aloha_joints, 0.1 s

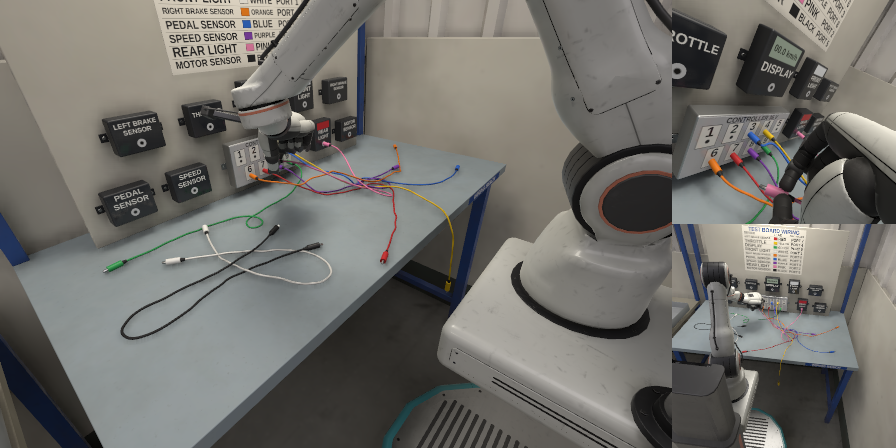R joints -17 25 107 -93 62 116, 717 1 125, 33 -19 -93, 45 -83 33, 0, tips 25 53 154, 26 78 156, 9 64 89, -14 61 79, -31 59 72. Torso joints 488. Base. Camera 85 503 422, 57 -64 -52, -76 -65 -2
[-0.292, 0.433, 1.863, -1.623, 1.087, 2.033, 0.00, 0.025, 0.053, 0.154, 0.026, 0.078, 0.156, 0.009, 0.064, 0.089, -0.014, 0.061, 0.079, -0.031, 0.059, 0.072, 0.488, 0.000, 0.000, 0.000]

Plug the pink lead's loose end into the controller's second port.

[-0.329, 0.600, 1.724, -1.785, 1.354, 2.150, 0.00, 0.028, 0.072, 0.144, 0.030, 0.060, 0.146, 0.009, 0.064, 0.089, -0.015, 0.061, 0.079, -0.031, 0.059, 0.072, 0.488, 0.000, 0.000, 0.000]
